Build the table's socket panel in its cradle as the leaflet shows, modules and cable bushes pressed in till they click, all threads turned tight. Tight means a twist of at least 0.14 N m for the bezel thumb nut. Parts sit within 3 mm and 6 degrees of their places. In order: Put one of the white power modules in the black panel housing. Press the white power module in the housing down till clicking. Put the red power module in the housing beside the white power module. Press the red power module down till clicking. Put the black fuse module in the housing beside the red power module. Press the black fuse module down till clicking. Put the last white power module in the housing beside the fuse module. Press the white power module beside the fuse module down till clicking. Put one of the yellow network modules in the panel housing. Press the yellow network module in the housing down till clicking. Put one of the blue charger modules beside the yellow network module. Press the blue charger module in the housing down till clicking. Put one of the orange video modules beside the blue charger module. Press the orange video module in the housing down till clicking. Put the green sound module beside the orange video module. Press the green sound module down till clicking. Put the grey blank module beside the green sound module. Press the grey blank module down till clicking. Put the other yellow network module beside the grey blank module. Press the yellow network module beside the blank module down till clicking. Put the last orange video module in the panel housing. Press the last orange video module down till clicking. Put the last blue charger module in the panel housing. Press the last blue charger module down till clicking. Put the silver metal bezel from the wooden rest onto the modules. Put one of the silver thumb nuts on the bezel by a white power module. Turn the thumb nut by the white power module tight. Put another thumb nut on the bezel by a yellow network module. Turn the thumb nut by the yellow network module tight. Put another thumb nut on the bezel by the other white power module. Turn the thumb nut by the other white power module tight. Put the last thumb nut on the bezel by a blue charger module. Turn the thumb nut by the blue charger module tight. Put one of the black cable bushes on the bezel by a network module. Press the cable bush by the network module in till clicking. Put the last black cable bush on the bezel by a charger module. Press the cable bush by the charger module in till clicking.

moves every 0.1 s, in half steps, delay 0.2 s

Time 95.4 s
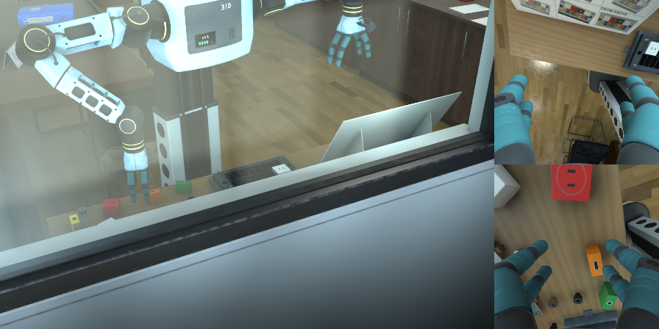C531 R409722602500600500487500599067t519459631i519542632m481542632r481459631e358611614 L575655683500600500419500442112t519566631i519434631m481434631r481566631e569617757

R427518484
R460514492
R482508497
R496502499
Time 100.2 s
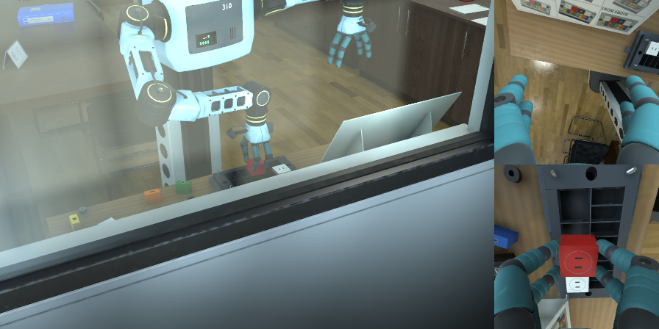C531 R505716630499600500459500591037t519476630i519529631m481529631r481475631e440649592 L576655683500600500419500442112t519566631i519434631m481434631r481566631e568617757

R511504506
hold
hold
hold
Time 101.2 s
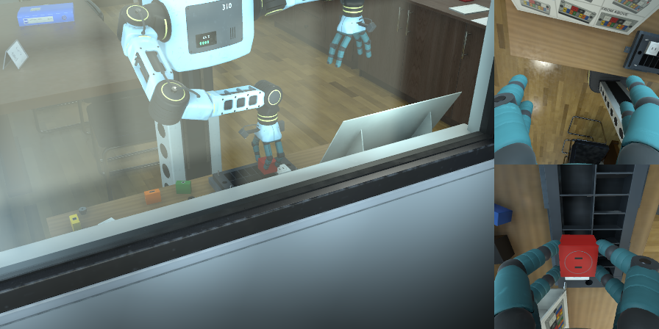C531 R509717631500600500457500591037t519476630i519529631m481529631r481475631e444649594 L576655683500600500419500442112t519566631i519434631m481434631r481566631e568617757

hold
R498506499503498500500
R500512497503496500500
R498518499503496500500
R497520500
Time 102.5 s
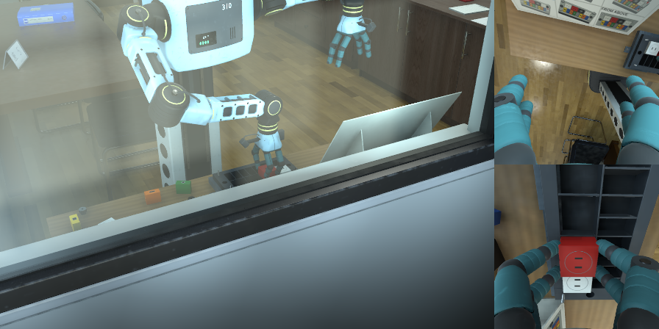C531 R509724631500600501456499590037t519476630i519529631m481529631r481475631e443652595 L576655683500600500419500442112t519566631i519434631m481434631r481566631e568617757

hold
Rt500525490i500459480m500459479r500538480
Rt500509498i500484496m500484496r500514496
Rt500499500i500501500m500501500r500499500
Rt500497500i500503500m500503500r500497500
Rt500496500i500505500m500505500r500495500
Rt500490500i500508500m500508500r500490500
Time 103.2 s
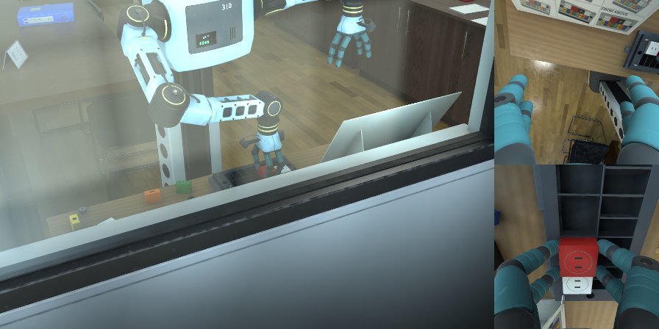C531 R509725631500600501456499590043t519473630i519532631m481532631r481472631e443652595 L576655683500600500419500442112t519566631i519434631m481434631r481566631e568617757

Rt500491501
R497498500i500502500m500503500r500494500
Rr500498500
Ri500498500m500499500
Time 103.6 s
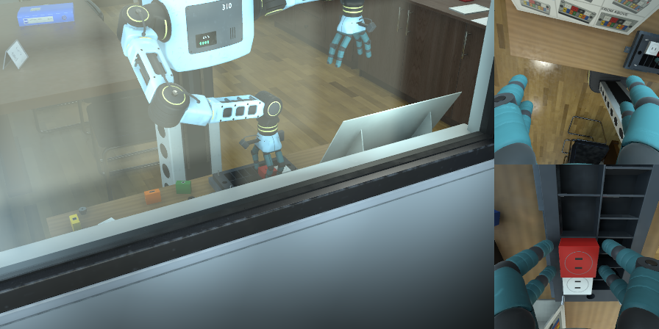C531 R509725631500600501456499590058t519464631i519538631m481538631r481463631e443652595 L576655683500600500419500442112t519566631i519434631m481434631r481566631e568617757

hold
R497486500
R497462500
R501452496
R507464485497500500500
R513484470
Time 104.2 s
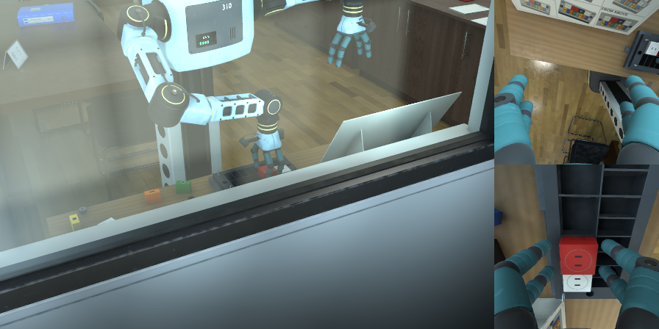C531 R509721631500600501456499590057t519463631i519537631m481537631r481463631e443650594 L576655683500600500419500442112t519566631i519434631m481434631r481566631e568617757

R518492456
R517504458
R511520473
R502530491
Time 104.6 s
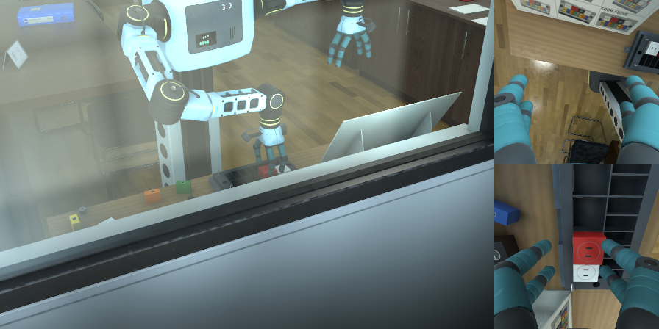C531 R512718625500600500456500590057t519463631i519537631m481537631r481463631e444648593 L576655683500600500419500442112t519566631i519434631m481434631r481566631e568617757

R497528500
R497524500
R497524500
R498528499m500499500
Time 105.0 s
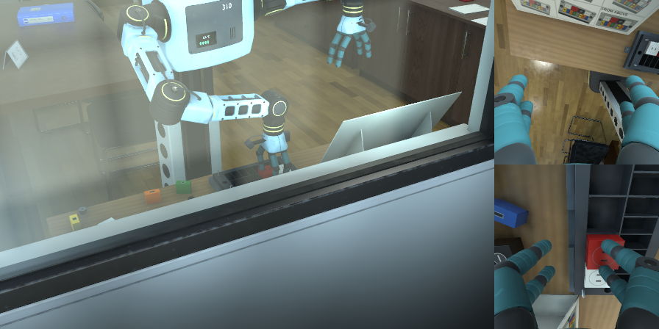C531 R513722623499600500456499590057t519463631i519537631m481537631r481463631e444650594 L576655683500600500419500442112t519566631i519434631m481434631r481566631e568617757

R498534499
R498534499
hold
hold
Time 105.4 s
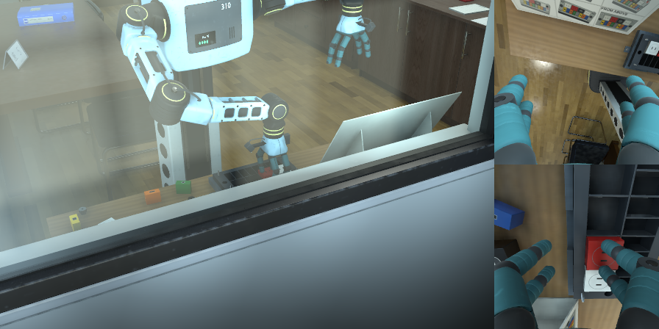C531 R513724623499600502455498589057t519463631i519536630m481537630r481463631e445651595 L575655683500600500419500442112t519566631i519434631m481434631r481566631e568617757

hold
Ri500500502m500500502
hold
R496508499t500495500i500506502m500506502r500495500
R497492500i500507502m500507502
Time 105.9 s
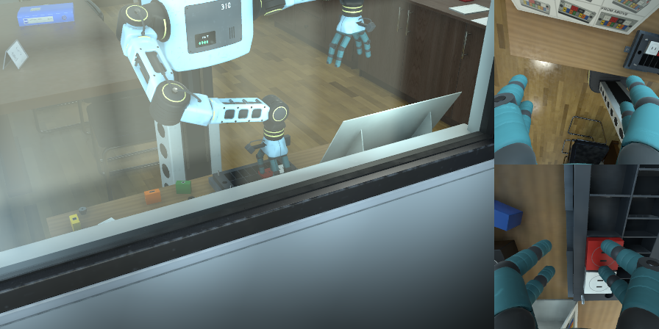C531 R513724623499600503455497589057t519463631i519536631m481536631r481463631e445651595 L575655683500600500419500442112t519566631i519434631m481434631r481566631e568617757

R502480491i500508501m500508501
R511474479495498496500i500508501m500507501
R528478453497496498500i500502499m500502499
R549490426498494499500i500499499m500499499
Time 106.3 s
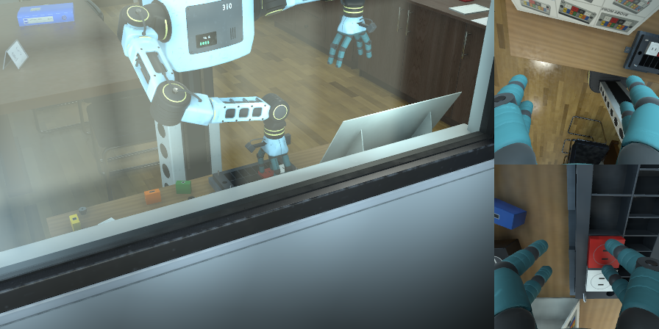C531 R514722622500600501455499589068t519459631i519543632m481543632r481459631e444650594 L576655683500600500419500442112t519566631i519434631m481434631r481566631e568618757

R563502405498494499500i500497499m500498499
R571508398498494499500
R559516409498494499500
R543520434
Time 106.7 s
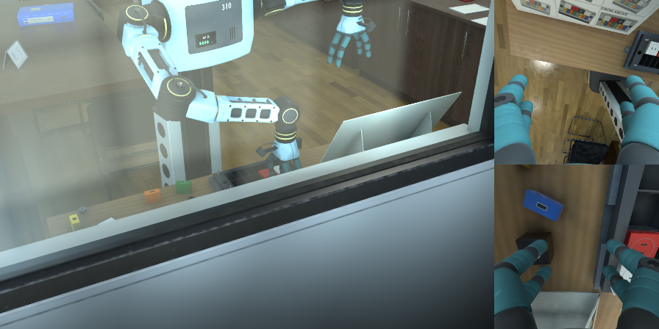C531 R524722607499600501452499588067t519458631i519542631m481542631r481459631e451647596 L576655683500600500419500442112t519566631i519434631m481434631r481566631e568617757

R522518461
R508512483
hold
hold
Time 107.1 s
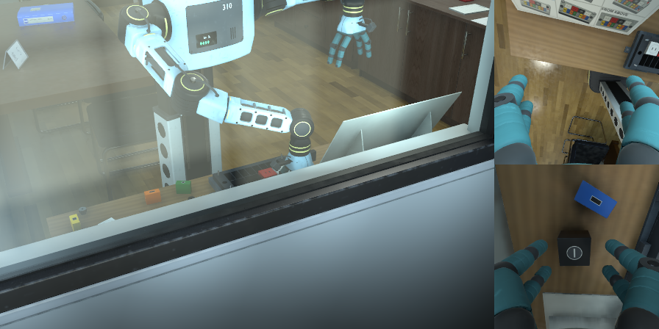C531 R530725598499600500451499587067t519458631i519542631m481542631r481459631e457646600 L576655683500600500419500442112t519566631i519434631m481434631r481566631e568617757

hold
R499510502t500505500i500495500m500495500r500505500
R499522502
R499526502t500505500i500495500m500495500r500505500
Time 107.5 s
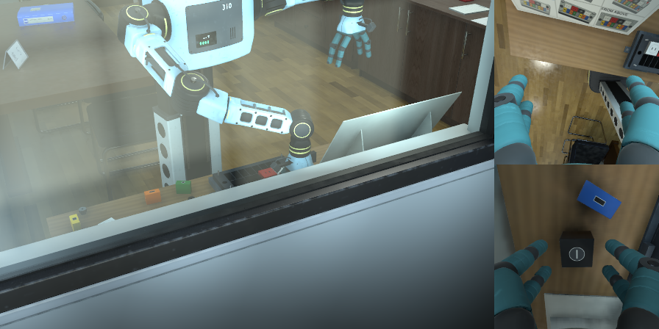C531 R530726598500600500451500587065t519459631i519541631m481541631r481459631e457647601 L576655683500600500419500442112t519566631i519434631m481434631r481566631e568617757

R497524500t500505500i500495500m500495500r500505500
Rt500505500i500495500m500495500r500505500
Rt500505500i500495500m500495500r500505500
R497500500t500505500i500495500m500495500r500505500
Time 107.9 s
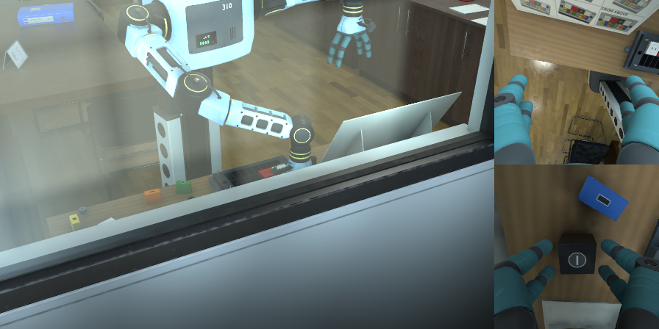C531 R530730598500600500451500587052t519466631i519535631m481535631r481465631e459648603 L576655683500600500419500442112t519566631i519434631m481434631r481566631e568617757

Rt500505500i500495500m500495500r500505500
Rt500505500i500495500m500495500r500505500
Rt500505500i500495500m500495500r500505500
Rt500500499i500500499m500499500r500501500
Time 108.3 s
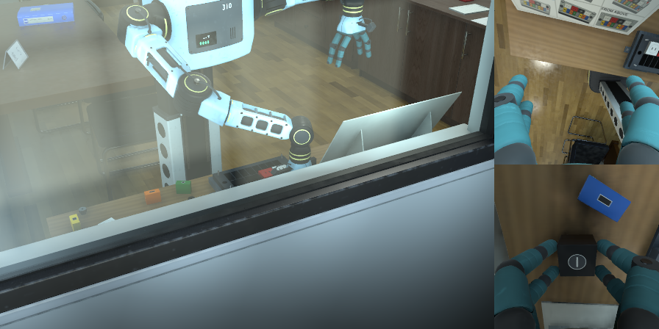C531 R530730598500600500451500587042t519471631i519530631m481530631r481471631e459648603 L576655683500600500419500442112t519566631i519434631m481434631r481566631e568617757

R496494502t500513496i500479494m500479494r500520495
R495476504t500526489i500460482m500461482r500538483
R488454509t500535483i500449470m500450469r500549470
R461442531500502500500t500534484m500451470
R429442559500504500500
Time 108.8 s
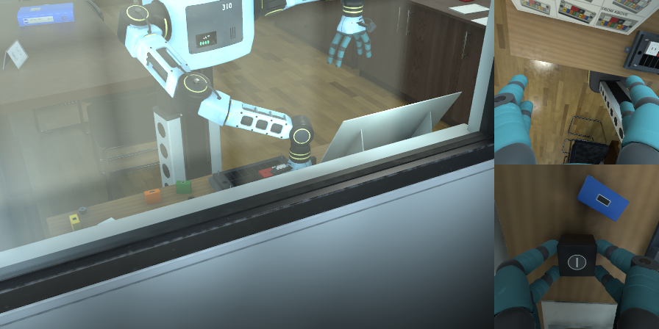C531 R530728598500600500450500587038t519474630i519528631m481528631r481473631e457647601 L576655683500600500419500442112t519566631i519434631m481434631r481566631e568617757

R401454583500506500500r500547471
R386466596502508501500
R383476600503508502500
R390482595503508502500
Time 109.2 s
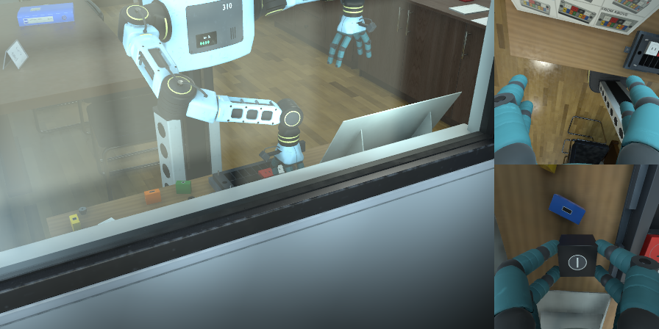C531 R518719608501600499453502588037t519474630i519528631m481528631r481474630e443646591 L576655683500600500419500442112t519566631i519434631m481434631r481566631e568618757

R414494576
R439504554
R465508529
R483504512502502501500
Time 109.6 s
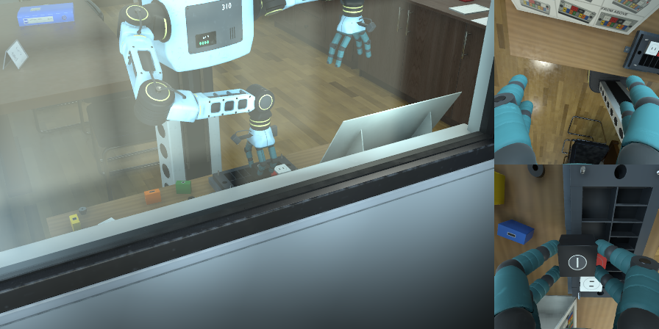C531 R501716624501600499456501590037t519474630i519528631m481528631r481474630e433648589 L576655683500600500419500442112t519566631i519434631m481434631r481566631e568617757

hold
R496500502
R496500502502500501500
hold
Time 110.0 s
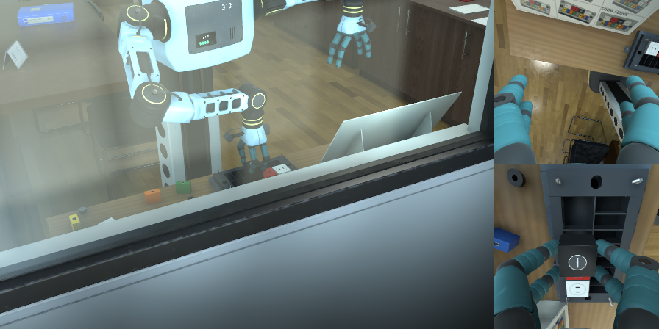C531 R498717626501600500457501590037t519474630i519528631m481528631r481474630e432649589 L576655683500600500419500442112t519566631i519434631m481434631r481566631e568617757

hold
R497504500
R500510500501498498500
R500518500
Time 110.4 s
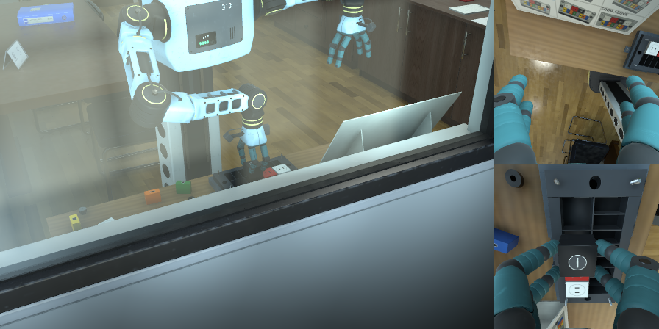C531 R498717626500600500457500590037t519474630i519528631m481528631r481474630e432649589 L576655683500600500419500442112t519566631i519434631m481434631r481566631e568617757

R498520499
R497522500
R497522500
R497522500
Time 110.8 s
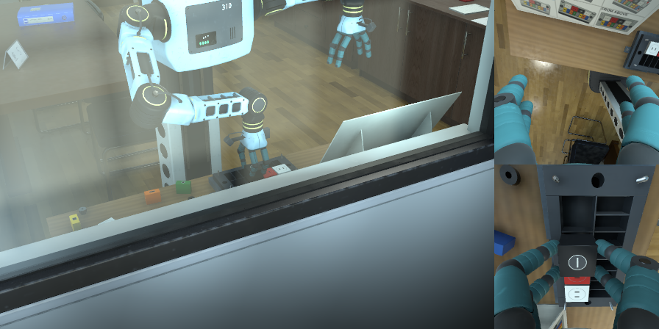C531 R498721626500600501456499590037t519474630i519528631m481528631r481474630e432650590 L576655683500600500419500442112t519566631i519434631m481434631r481566631e568617757

R497522500
hold
Rt500532486
R497504500
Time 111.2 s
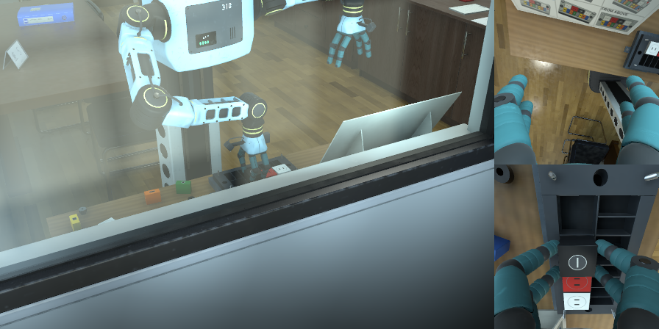C531 R498724626501600501456499590037t519474630i519528631m481528631r481474630e432651591 L576655683500600500419500442112t519566631i519434631m481434631r481566631e568617757

hold
hold
R497502500t500517495i500471490m500471490r500527490
R497498500t499500500i500500499m500501500r500501500
Rt500498500i500502500m500502500r500498500
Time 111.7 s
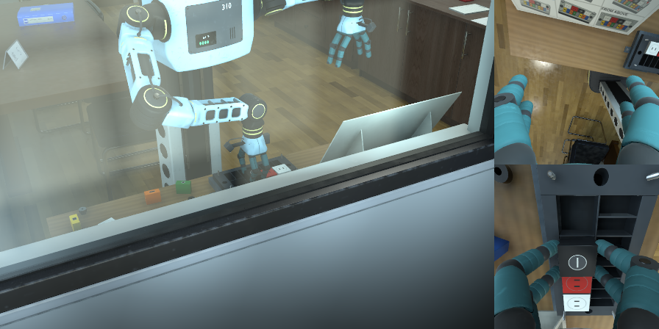C531 R498724626501600501456499590038t519474630i519529631m481528631r481473631e432652591 L576655683500600500419500442112t519566631i519434631m481434631r481566631e568617757

Rt500496500i500504500m500504500r500496500
Rt500492500i500507500m500507500r500492500
Rt500491501i500507500m500507500r500491500
Rt500494501i500504500m500505500r500494500
Rt500498501m500502500
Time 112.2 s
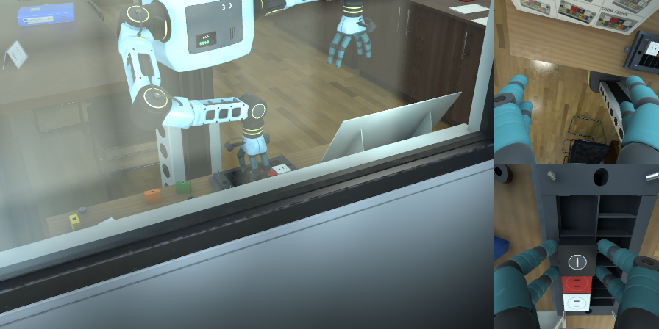C531 R498724626501600501456499590050t519467630i519534631m481534631r481468631e432652591 L576655683500600500419500442112t519566631i519434631m481434631r481566631e568617757

hold
R497494500
R497474500e504484491
R498454499
R503458490499500502500
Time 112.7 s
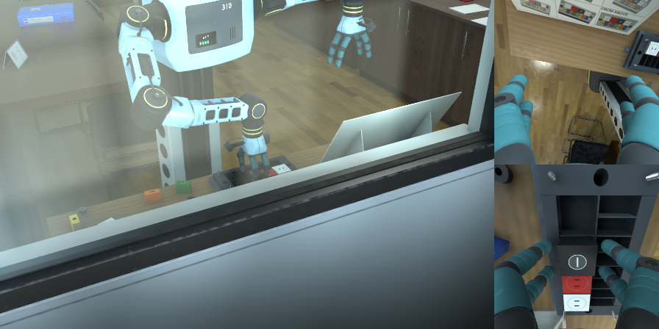C531 R498724626501600501456499590057t519464631i519537631m481537631r481464631e432651590 L576655683500600500419500442112t519566631i519434631m481434631r481566631e568617757

R508474476
R516490462
R521496453
R515514464
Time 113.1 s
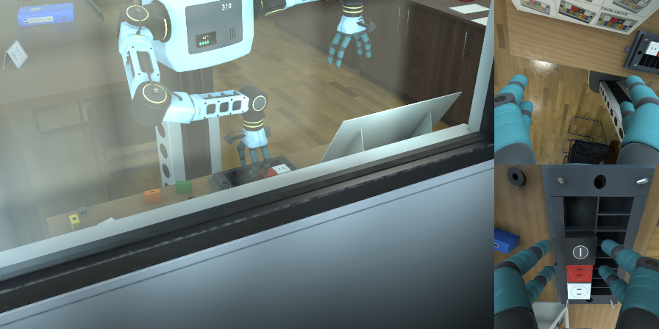C531 R499717624500600500457500590057t519464631i519537631m481537631r481463631e433647588 L576655683500600500419500442112t519566631i519434631m481434631r481566631e568618757

R505530481498500499500
R498534496
R497528500
R497522500
